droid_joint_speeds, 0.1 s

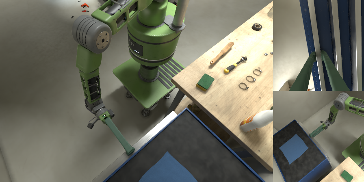R joints -15 85 81 -76 -87 -76, 603 458 917, 0 100 0, 0 0 -100, 21. Torso joints 96. Camera 618 536 1638, -29 -37 -88, -77 63 -1

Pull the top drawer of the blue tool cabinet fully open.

[0.20, -0.02, 0.07, -0.19, -0.07, -0.04, 1.00, 0.000]
